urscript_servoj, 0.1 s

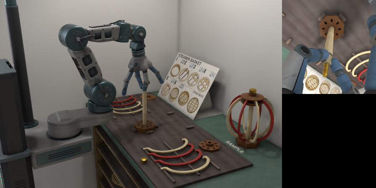R joints 8 -10 -30 130 -4 71 -79, 451 -4 234, 14 3 -99, 8 100 4, 7, tips 0 -13 156, 98 0 155, 0 13 156, -98 0 155. Torso joints 571. Base. Camera -287 -1317 753, 45 82 -35, 87 -49 -2
servoj([0.1441, -0.1791, -0.5160, 2.2657, -0.0747, 1.2472, -1.3801])
rq_move(244)
set_thumb([0.000, -0.013, 0.156])
set_index([0.098, 0.000, 0.155])
set_middle([0.000, 0.013, 0.156])
set_ring([-0.098, 0.000, 0.155])
set_torso([0.571])
set_base([0.000, 0.000, 0.0000])

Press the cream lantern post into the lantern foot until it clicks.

servoj([0.1425, -0.1799, -0.5138, 2.2854, -0.0696, 1.2278, -1.3828])
rq_move(255)
set_thumb([0.000, 0.014, 0.137])
set_index([0.098, 0.000, 0.156])
set_middle([0.000, -0.029, 0.120])
set_ring([-0.098, 0.000, 0.156])
set_base([0.000, 0.000, -0.0003])
